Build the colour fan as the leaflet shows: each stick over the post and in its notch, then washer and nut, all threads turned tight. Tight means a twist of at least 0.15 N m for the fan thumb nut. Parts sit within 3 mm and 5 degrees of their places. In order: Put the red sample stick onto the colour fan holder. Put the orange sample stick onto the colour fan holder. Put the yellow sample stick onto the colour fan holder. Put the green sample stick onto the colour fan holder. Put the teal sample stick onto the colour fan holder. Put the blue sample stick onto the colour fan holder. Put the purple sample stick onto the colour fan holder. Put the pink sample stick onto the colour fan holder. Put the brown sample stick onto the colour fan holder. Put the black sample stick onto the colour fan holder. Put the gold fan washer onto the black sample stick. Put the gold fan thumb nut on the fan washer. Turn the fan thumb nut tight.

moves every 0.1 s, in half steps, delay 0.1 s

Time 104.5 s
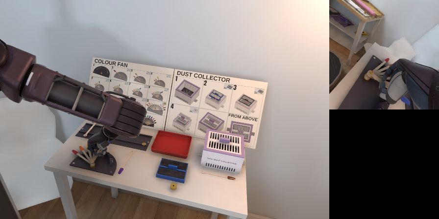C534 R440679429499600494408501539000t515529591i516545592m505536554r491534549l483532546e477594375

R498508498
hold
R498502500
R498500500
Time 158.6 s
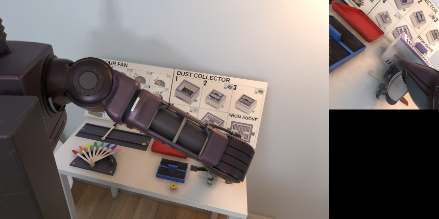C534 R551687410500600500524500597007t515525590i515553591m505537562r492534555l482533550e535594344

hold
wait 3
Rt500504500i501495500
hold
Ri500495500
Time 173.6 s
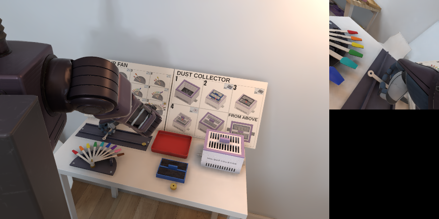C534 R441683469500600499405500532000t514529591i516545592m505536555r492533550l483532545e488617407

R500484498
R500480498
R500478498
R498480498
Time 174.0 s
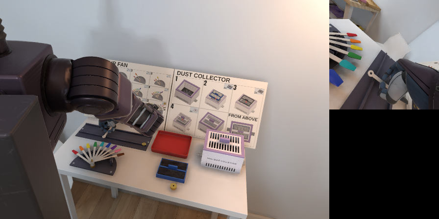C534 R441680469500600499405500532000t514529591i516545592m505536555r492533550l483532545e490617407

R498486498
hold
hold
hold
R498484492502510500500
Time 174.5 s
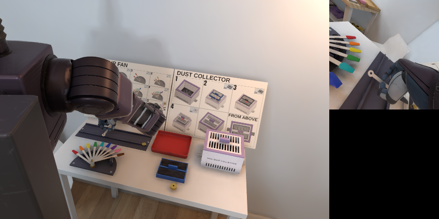C534 R441678469500600499405500532000t514529591i516545592m505536555r492533550l483532545e491616407

R500470482502520500500
R503468454500536498500
R505476427500548498500
R505488405500562500500e554532403
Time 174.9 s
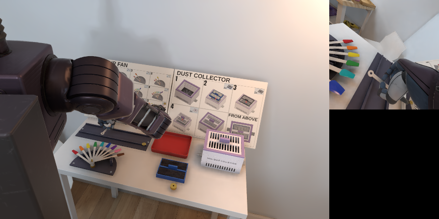C534 R442674464501600500412501547000t514529591i516545592m505536555r492533550l483532545e500618398

R505494397500570500500e534544389
R504498399498572500500e509550384
R506500401498574498500e490548384
R506502401498574498500
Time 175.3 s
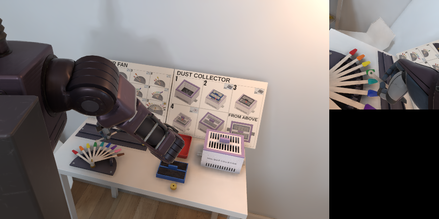C534 R443672445501600499442501581000t515529590i516545592m505536555r492533550l483532545e504627376

R506502401500570498500
R506502411500558498500
R507504425498544498500
R504510452498528498500
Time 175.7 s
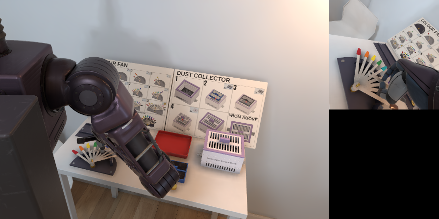C534 R445672426500600499481501598000t515529591i516545592m505536555r492533550l483532545e498632356

R501516475
R498512492500504498500
hold
hold
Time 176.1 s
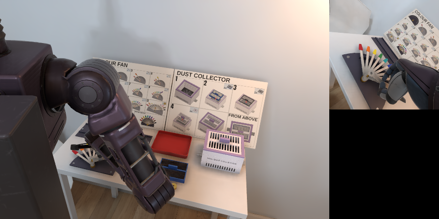C534 R446674422500600498490502600000t515529591i516545592m505536555r492533550l483532545e496633352

hold
hold
R498502500
R496502503
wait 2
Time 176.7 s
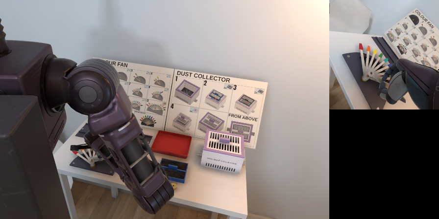C534 R446674422501600498490502600000t515529591i516545592m505536555r492533550l483532545e496633352

hold
R500498498502504489500
R500496498504508481500
R498498498
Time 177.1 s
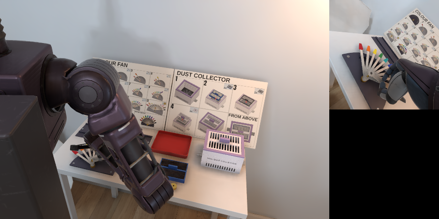C534 R446674422504600499492502600000t515529591i516545592m505536555r492533550l483532545e494634352

R498502500503504493500
R500506500
R498506500
R498506500
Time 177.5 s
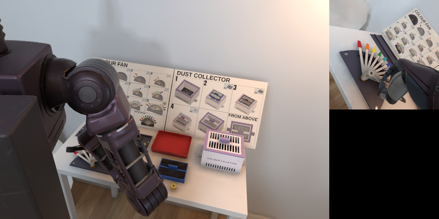C534 R446675422509600500495500600000t515529591i516545592m505536555r492533550l483532545e492634351

R496506501
R498506500
hold
R500504500
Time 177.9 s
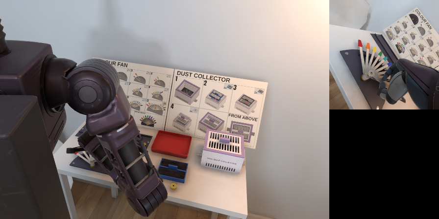C534 R446676422509600500495500600000t515529591i516545592m505536555r492533550l483532545e492635351

hold
hold
hold
R496504501502498500500
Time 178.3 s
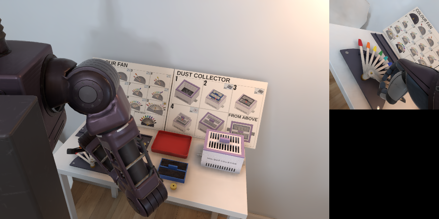C534 R446676422509600500495500600000t515529591i516545592m505536555r492533550l483532545e492634351

R496508501502496502500
R498510500
R498508500
hold
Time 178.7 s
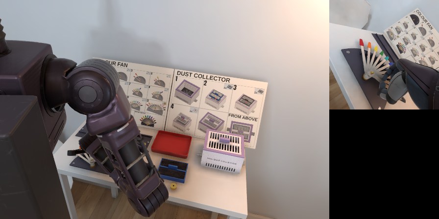C534 R446678422508600501493499600000t515529591i516545592m505536555r492533550l483532545e493634350

hold
hold
Rt501505498i501496498l499500500
Rt500502499i500499499l499500500
Rt500499500i500501500l501500500
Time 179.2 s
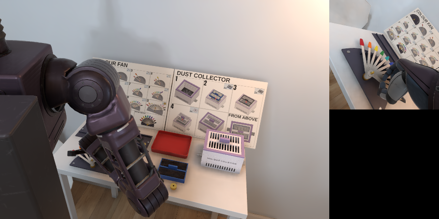C534 R446678422508600501493499600000t515529591i516545592m505536555r492534549l482532545e493634350

Rt500496500i500503500l501500500
Rt500494500i499506500
Rt499491500i498513500m500500504r500500503l500500502
Rt499493501m500500505l500500503
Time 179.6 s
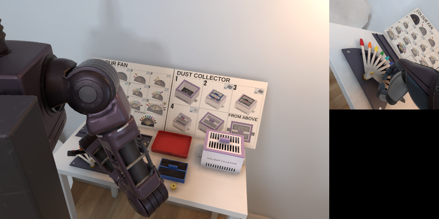C534 R446678422508600501493499600005t515525590i515549592m505536555r492534549l483532545e493634351

Rt499496500m500500505l500500502
Rt500499500m500500504r500500502l500500501
Rl500500501
R500498502m500500502r500500502
R500486502
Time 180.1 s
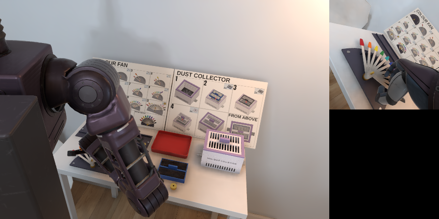C534 R446678422508600501493499600015t514520591i514559592m505536561r492533553l482532548e493634351

R503476505l500501501
R521474520500502502500r499500501
R545482538500504502500
R569490557499508504500e547482537
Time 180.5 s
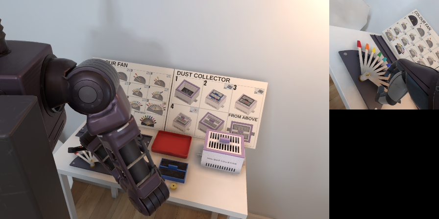C534 R449674424508600501494499600015t514520591i514559592m505536562r492533555l482532549e496633353

R582496571499510504500r500500501l500500501e552478544
R589500578499510504500
R592500579499510506500
R591500577499510506500
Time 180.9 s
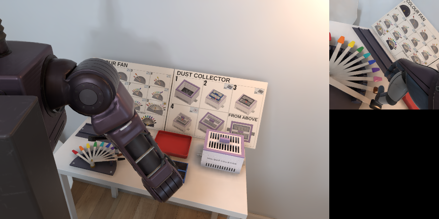C534 R462673436505600500499500600015t514520591i514559592m505536562r491533555l482532550e503630359

R589502574501510506500
R575516564501510504500
R557530548
R532538526500504502500
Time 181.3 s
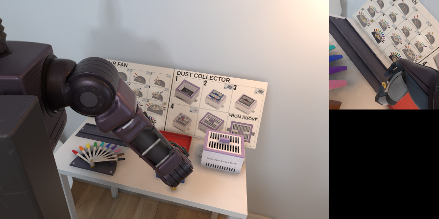C534 R481676451501600499506501600015t514520591i514559592m505536562r491533556l482532550e509625368

R512534510
R500522502
hold
hold
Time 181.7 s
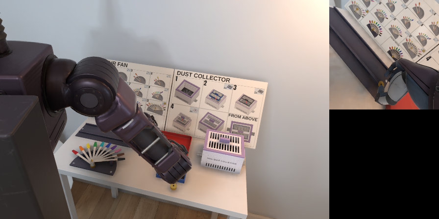C534 R484681454500600500507500600015t514520591i514559592m505536562r491533556l482532550e508626369

hold
R498504498500502500500
R498510498
R499512496
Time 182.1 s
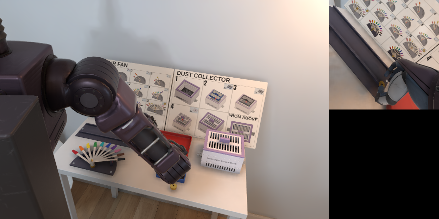C534 R484682454500600500508500600015t514520591i514559592m505536562r491533556l482532550e508626369

R500512498
hold
hold
R498500498
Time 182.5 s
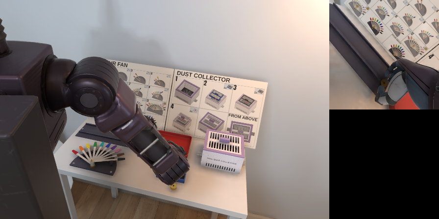C534 R484684453500600500508500600015t514520591i514559592m505536562r491533556l482532550e507627369

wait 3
Rt501505500i501495500
hold
Ri501495500
Ri500495500
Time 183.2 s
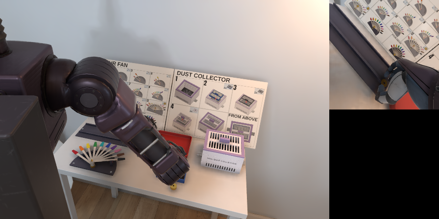C534 R484684453500600500508500600009t515523591i515555592m505536562r491533556l482532550e507627369

Rt500501500i501495500
Rt500502500i501495500
Rt500503500i501494500
Rt500503500i500495500
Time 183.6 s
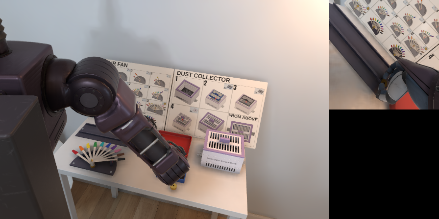C534 R484684453500600500508500600004t515526591i516549592m505536562r491533556l482532550e507627369

Rt499503500i500495500
Rt500504500
Rt500504500i500500499
Rt500504500i500500499
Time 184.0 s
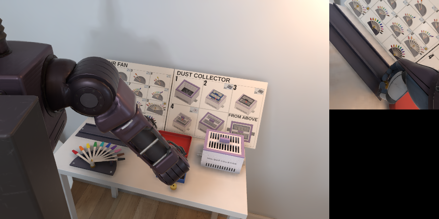C534 R484684453500600500508500600000t514529591i515546593m505536562r491533556l482532550e507627369

Rt500505500
Rt500500499i500499499
Rt500502498i501496498r500500499l500501499
Rt500504496i501493496m500500497r500500497l501500498
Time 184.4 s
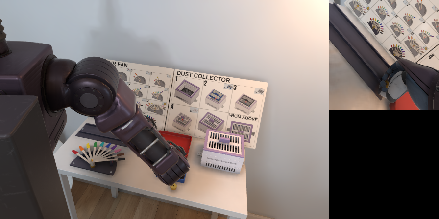C534 R484684453500600500508500600000t515532591i515547592m505536562r491533556l482532550e507627369

hold
Ri501494497l501500498
Rm500500497r500500498l501500498
Rr500500498
Rm500500497r500500498l500500498
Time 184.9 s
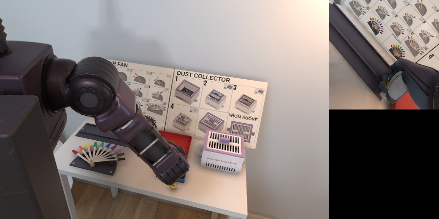C534 R484684453500600500508500600000t515531590i516546592m505536558r492533552l483533547e507627369

hold
Rm500500497r500500498l500500498
hold
R498498498
Rm500501499r500501498l500501499
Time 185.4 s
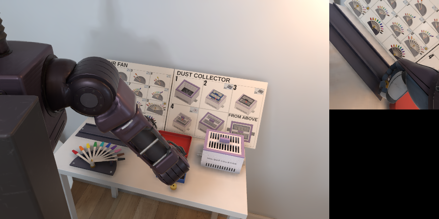C534 R484684453500600500508500600000t515531590i515546592m506536554r492533550l482533545e507627369

Rm500501499
Rm500501499l500501499
R497496496502500500500m500501499r500501499l500501499
Ri501494497
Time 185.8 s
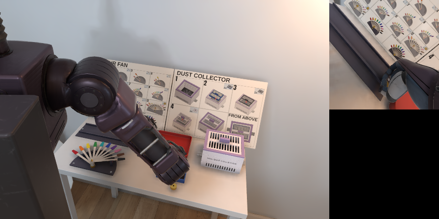C534 R484684454500600500508500600000t515535588i516545592m506537553r492534548l482534544e507627369

Rr500501499l500501499
Rt501502500r500501499
R500500500
Rt500501501i500499499m500500501r500501501l500500501
R498500500m500500502r500500501
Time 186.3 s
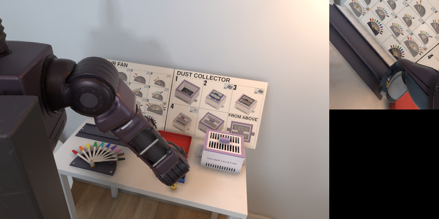C534 R484683453500600501508499600000t515534589i516543591m506538552r492535547l482535543e507627368

Rt500499501i500501500r500500502
Rt500493501i499508500m500497504r500500503l501498503
Rt499487502i498514500m500497505r500499503l501497504
Rt499487501i498514500m500499506r500498506l501499505
Rm500501505l500500503
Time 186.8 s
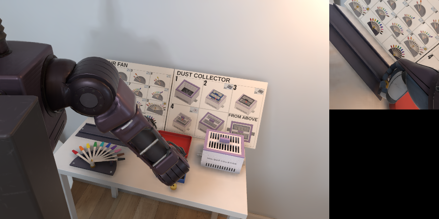C534 R484684453500600501508499600006t514526591i515553592m506535558r492535551l482533547e507627368

Rm500502504l500500502
Rl500500501
Rl500500501
R498492498
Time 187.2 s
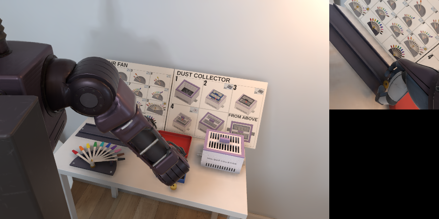C534 R484683453500600501508499600015t514520591i514559592m506537562r492533555l482533549e507627368

R498484498
R500484498
R500492500
hold
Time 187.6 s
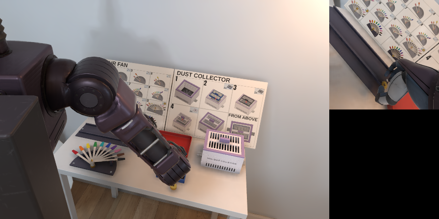C534 R484681453500600501508499600016t514520591i514559592m506537563r492533555l482533550e508626368

hold
hold
R504502501
R511504504
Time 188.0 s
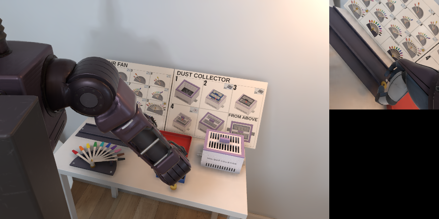C534 R484681453500600501508499600016t514520591i514559592m506537563r492533555l482533550e508626368

R511510502
R504516501
R498514498
hold
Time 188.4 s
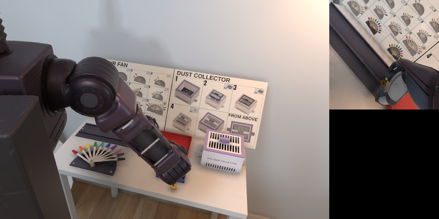C534 R486684454500600500508500600016t514520591i514559592m506537563r492533555l482533550e508626369

hold
hold
Rt501505500i501495500
hold
Ri501495500
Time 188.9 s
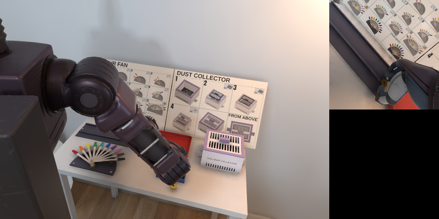C534 R485684454500600501508499600011t514523591i515556592m506537563r492533555l482533550e508626368

Ri500495500
Rt500501500i500495500
Rt500501500i500495500
Rt500502500i501495500
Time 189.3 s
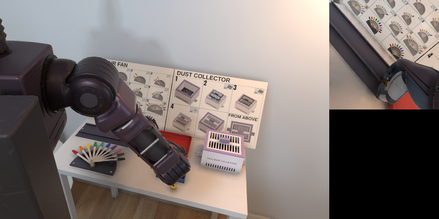C534 R485684454500600501508499600006t514525591i515550592m506537563r492533555l482533550e508626368

Rt500503500i501495500
Rt500499500i500499500
Rt500502498i500498498m500500499l500500499
Rt500503497i500497497m500500497r500500498l501500498
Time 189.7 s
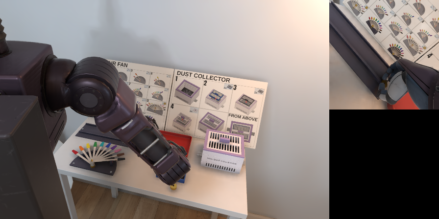C534 R485684454500600501508499600004t514526591i515548592m506537562r492533555l482533550e508626368

R498500500
Rt501505499i501496499m500500497r500500497l501500498
Rt500503500i500497500m500500497l500500498
Rt500502500i500498500r500500498
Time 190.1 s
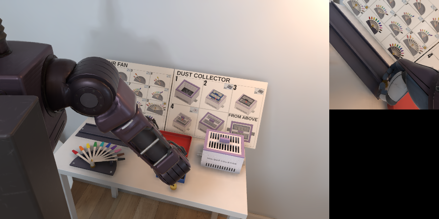C534 R485684454500600501508499600003t514526590i516548592m506537559r492533552l483533547e508626369

Ri500498499m500500498r500501499l500501499
Rt501502499l501499499
hold
hold
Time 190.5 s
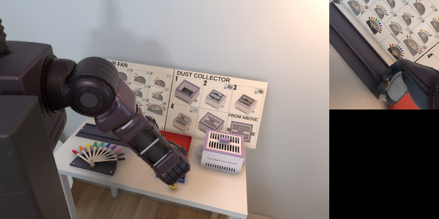C534 R485684454500600501508499600003t515526590i515547592m506537557r492534551l483532546e508626369

Rt500502499
hold
hold
hold
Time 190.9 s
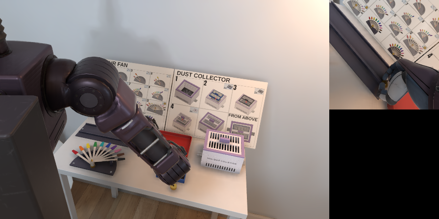C534 R485684454500600501508499600003t515526590i515547592m506537557r492534551l483532546e508626369

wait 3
R498494500
R498490500
R500484500
R500482498
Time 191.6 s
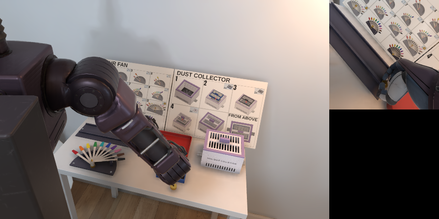C534 R485683454500600501508499600003t515526590i515547592m506537557r492534551l483532546e508626369

R498478498
R498480500
R498486500
hold
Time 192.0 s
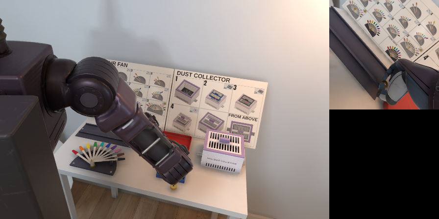C534 R485679454500600501508499600003t515526590i515547592m506537557r492534551l483532546e510625368

R498498500498500500500
hold
hold
hold
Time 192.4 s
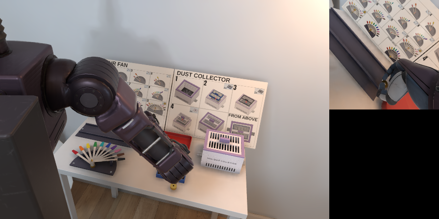C534 R485679454500600500508500600003t515526590i515547592m506537557r492534551l483532546e510625369

R495486495500490500500
R486472491500480500500
R467466476500464500500
R445474460500452500500
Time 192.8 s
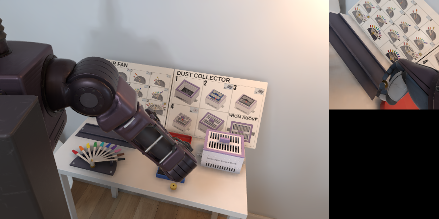C534 R484675453500600500500500600003t515526590i515547592m506537557r492534551l483532546e512623369

R430486449500440500500
R421494445500432500500
R422498447500428500500
R424500448498428502500
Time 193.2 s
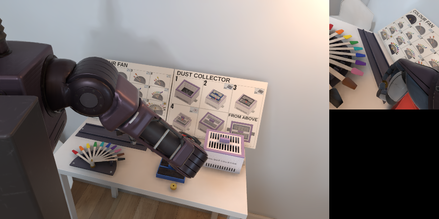C534 R471673443501600500460500592003t515526590i515547592m506537557r492534551l483532546e518618368

R426500448498428502500
R426500448498428502500
R426500448498428500500
R422500447498428500500
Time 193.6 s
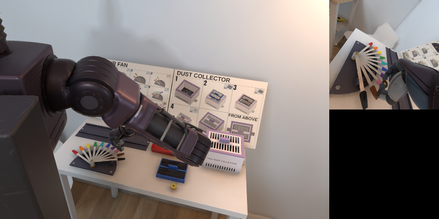C534 R455673432500600499419501558003t515526590i515547592m506537557r492534551l483532546e521613375

R419498445498430500500
R419498445498434502500
R431500453498446502500
R445502460500460500500
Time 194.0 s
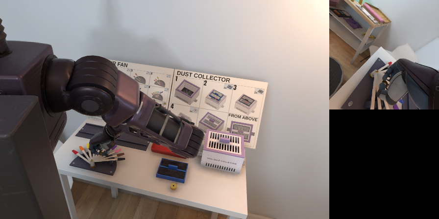C534 R441673421500600499402501518003t515526590i515547592m506537557r492534551l483532546e516615382

R465506477500476500500
R482510490
R493510497
hold
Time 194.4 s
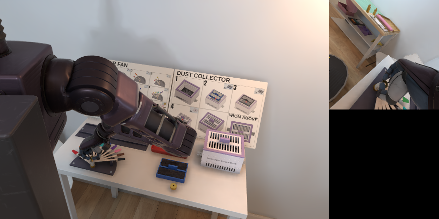C534 R436674418501600499400501508003t515526590i515547592m506537557r492534551l483532546e514617384

hold
hold
R498500500498500502500
R498502502497500505500
R498504502
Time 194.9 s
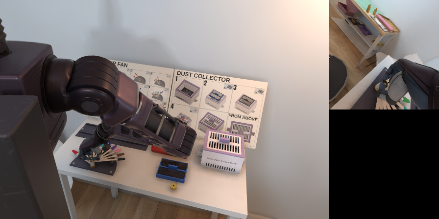C534 R436675418499600498400500508003t515526590i515547592m506537557r492534551l483532546e513617384

R498504500
R498504498
R498506498
R498506498
